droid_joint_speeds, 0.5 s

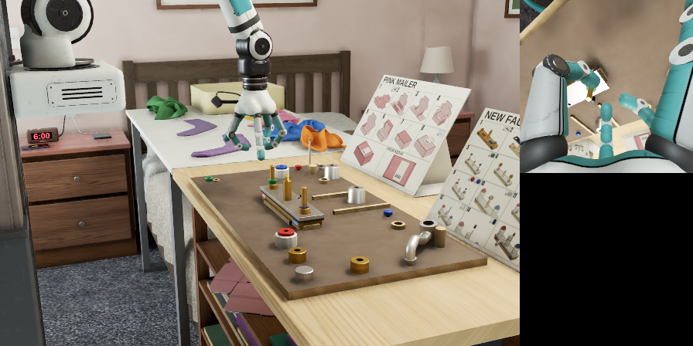R joints -11 35 119 0 26 8, 500 84 133, 0 0 -100, 100 5 0, 38, tips 0 -27 133, 111 -36 131, 16 22 132, -16 22 133, -106 -34 135. Torso joints 836. Base. Camera 5 -1262 457, 34 90 -26, 93 -36 -2

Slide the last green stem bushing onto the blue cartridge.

[-0.32, 0.10, 0.02, 0.00, -0.13, -0.34, 0.76, 0.000, 0.000, 0.000, 0.000, 0.000, 0.000, 0.000, 0.000, 0.000, 0.000, 0.000, 0.000, 0.000, 0.000, 0.000, 0.000, 0.000, 0.000, 0.000]
